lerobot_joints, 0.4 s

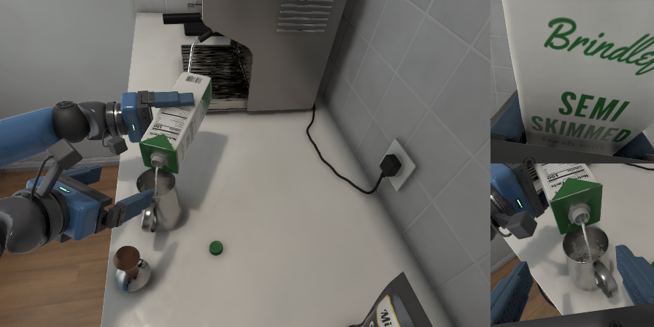R joints -34 5 106 -11 -54 -168, 563 72 154, 77 34 -54, 40 -92 0, 94. L joints 6 23 60 102 -36 -18, 755 156 159, 87 -49 1, 4 5 -100, 71. Torso joints 818. Camera 486 -270 565, 50 46 -73, 75 -65 10
{"right_j1.pos": -34.4, "right_j2.pos": 4.6, "right_j3.pos": 106.0, "right_j4.pos": -11.1, "right_j5.pos": -54.1, "right_j6.pos": -167.7, "right_grip.pos": 100, "left_j1.pos": 6.0, "left_j2.pos": 22.6, "left_j3.pos": 59.8, "left_j4.pos": 101.9, "left_j5.pos": -36.4, "left_j6.pos": -17.7, "left_grip.pos": 75, "t1.pos": 817.5}

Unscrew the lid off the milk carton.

{"right_j1.pos": -34.4, "right_j2.pos": 4.5, "right_j3.pos": 106.1, "right_j4.pos": -11.2, "right_j5.pos": -54.1, "right_j6.pos": -167.7, "right_grip.pos": 100, "left_j1.pos": 6.0, "left_j2.pos": 22.5, "left_j3.pos": 60.1, "left_j4.pos": 101.7, "left_j5.pos": -36.4, "left_j6.pos": -17.3, "left_grip.pos": 71, "t1.pos": 817.7}
